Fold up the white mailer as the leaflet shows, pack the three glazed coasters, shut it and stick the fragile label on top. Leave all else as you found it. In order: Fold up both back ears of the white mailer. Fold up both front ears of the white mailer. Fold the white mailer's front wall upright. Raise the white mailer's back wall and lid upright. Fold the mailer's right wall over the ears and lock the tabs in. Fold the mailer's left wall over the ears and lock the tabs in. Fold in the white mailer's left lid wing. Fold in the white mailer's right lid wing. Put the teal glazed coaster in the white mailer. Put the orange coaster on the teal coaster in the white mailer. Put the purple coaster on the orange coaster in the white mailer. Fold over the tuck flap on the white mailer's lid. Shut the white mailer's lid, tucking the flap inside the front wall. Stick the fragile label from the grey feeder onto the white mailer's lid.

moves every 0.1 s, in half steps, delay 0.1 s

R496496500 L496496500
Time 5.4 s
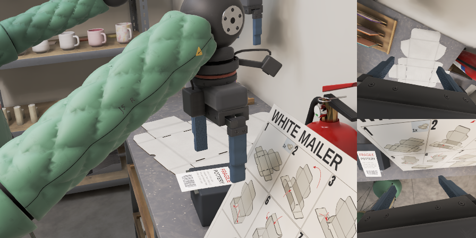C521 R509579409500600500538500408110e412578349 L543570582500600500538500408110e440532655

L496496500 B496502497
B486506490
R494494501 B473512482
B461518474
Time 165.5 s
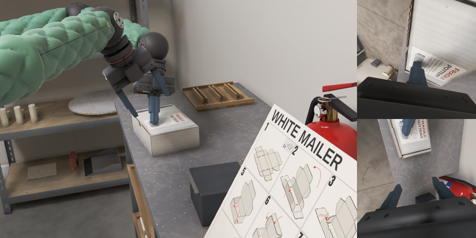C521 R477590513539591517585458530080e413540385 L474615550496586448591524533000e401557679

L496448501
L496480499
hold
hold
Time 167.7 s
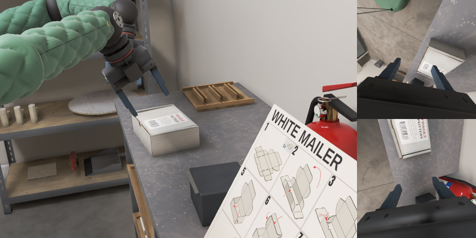C521 R477589513539591517585458530080e413540385 L451593579497586449591523533080e373548705

L466478543
hold
hold
L500500498
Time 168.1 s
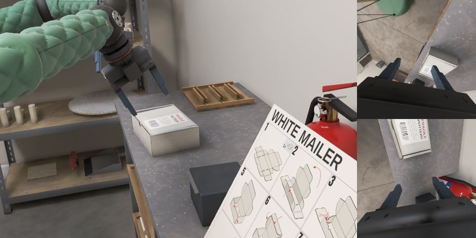C521 R476589514539591517585458530080e413540385 L444588588497586449591523533080e363548711

hold
hold
hold
R496496499
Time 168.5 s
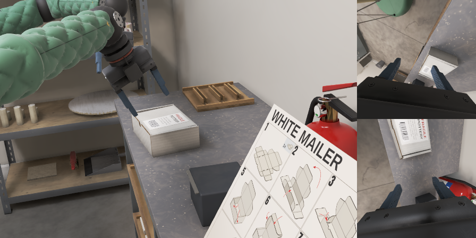C521 R477589514539591517585458530080e413540385 L444589588496586449591524533080e363548711

hold
hold
hold
hold
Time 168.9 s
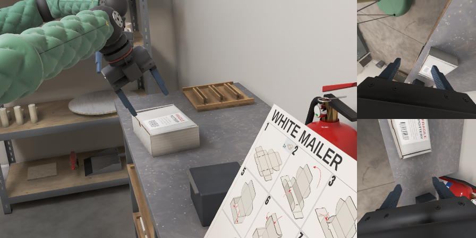C521 R476589513539591517585458530080e413540385 L444589588496586449591524533080e363548711

hold
hold
hold
hold
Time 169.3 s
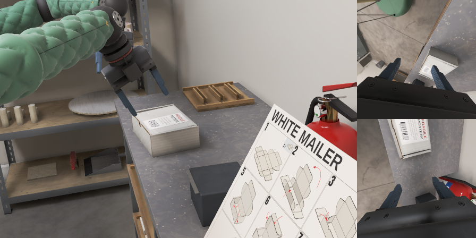C521 R476589513539591517585458530080e413540385 L444589588496586449591524533080e363548711

done
